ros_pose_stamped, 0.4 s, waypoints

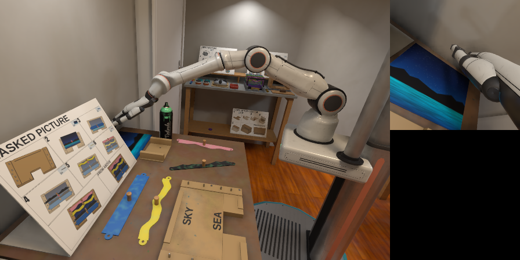R 856 298 42, 0 0 -100, 95 31 0, 24, tips 87 144 106, 35 188 153, 7 189 170, -21 188 154, -56 172 124. Base. Camera 220 1040 519, 35 -83 -43, -90 -42 7
pose: {position: {x: 0.8556, y: 0.2984, z: 0.0419}, orientation: {x: 0.589, y: 0.808, z: -0.001, w: 0.002}}
gripper: {position: 0.0237}
thumb: {thumb_x: 0.0871, thumb_y: 0.1436, thumb_z: 0.1058}
index: {index_x: 0.0346, index_y: 0.1883, index_z: 0.1526}
middle: {middle_x: 0.0066, middle_y: 0.1888, middle_z: 0.1697}
ring: {ring_x: -0.0208, ring_y: 0.1882, ring_z: 0.1542}
little: {little_x: -0.0558, little_y: 0.1722, little_z: 0.1244}
base: {forward: 0.0000, left: 0.0000, turn_left: 0.000}

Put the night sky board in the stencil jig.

pose: {position: {x: 0.8689, y: 0.3011, z: 0.0459}, orientation: {x: 0.583, y: 0.812, z: -0.002, w: 0.003}}
gripper: {position: 0.0000}
thumb: {thumb_x: 0.0417, thumb_y: 0.0737, thumb_z: 0.1203}
index: {index_x: 0.0242, index_y: 0.0695, index_z: 0.1773}
middle: {middle_x: 0.0082, middle_y: 0.0629, middle_z: 0.1122}
ring: {ring_x: -0.0148, ring_y: 0.0571, ring_z: 0.1067}
little: {little_x: -0.0340, little_y: 0.0581, little_z: 0.1070}
base: {forward: 0.0017, left: 0.0005, turn_left: -0.001}
